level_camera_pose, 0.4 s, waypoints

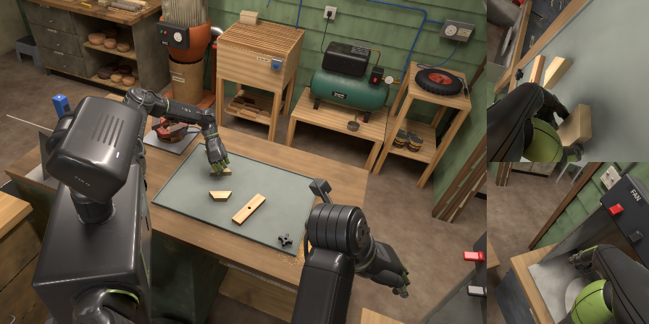R 252 561 313, 0 100 0, 98 0 19, 96, tips 15 -12 123, 21 106 124, 4 106 125, -13 107 122, -28 104 102. L -29 968 1006, 32 95 4, -15 1 99, 19, tips 15 -22 125, 15 -69 125, 7 -43 73, -10 -40 65, -21 -39 59. Base. Camera 991, 5 67 74, 100 -7 0
R563640328500600500598500519096t500500500i500500500m500500500r500500500l500500500 L493742502532595504485501599019t500500500i500500500m500500500r500500500l500500500 B500500500

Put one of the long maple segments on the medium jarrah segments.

L493737502532595504485501599004t501483496i502518495m500500495r500500496l501500497
